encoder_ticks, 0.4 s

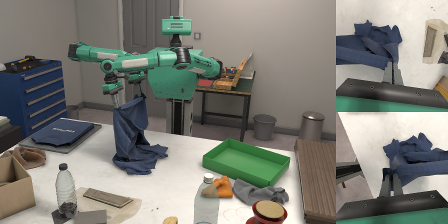R joints 113 50 -95 136 -72 75 8, 383 -127 1147, 4 24 -97, 98 -21 -1, 8. L joints 111 -17 -107 54 -67 94 -36, 603 -176 1145, 4 20 -98, 98 -21 -1, 2. Torso joints 690. Base. Camera 2008 465 1687, -91 -24 -35, -26 97 2
3332,2612,971,3597,1229,2897,2144,8,3310,1855,828,2658,1287,3117,1638,2,690,0,0,2048

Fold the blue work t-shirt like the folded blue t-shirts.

3333,2608,972,3598,1229,2896,2149,4,3310,1858,828,2664,1287,3116,1640,1,690,0,0,2048
